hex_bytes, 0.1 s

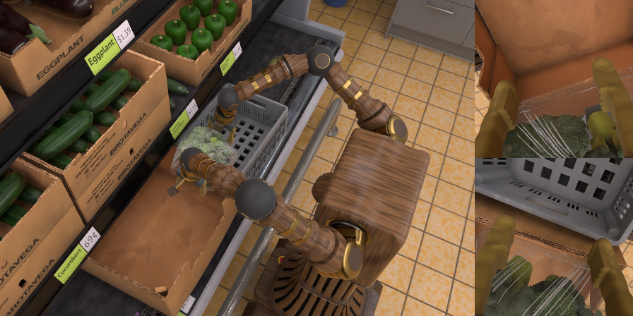R -12 1182 944, -13 99 9, 88 16 -44, 70. L -98 1190 743, -7 98 21, -90 -15 41, 70. Camera 1493, 3 81 58, 100 -4 0

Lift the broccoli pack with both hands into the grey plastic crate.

9307F47FD8008008004C06C97F783281F80C7FB4D4
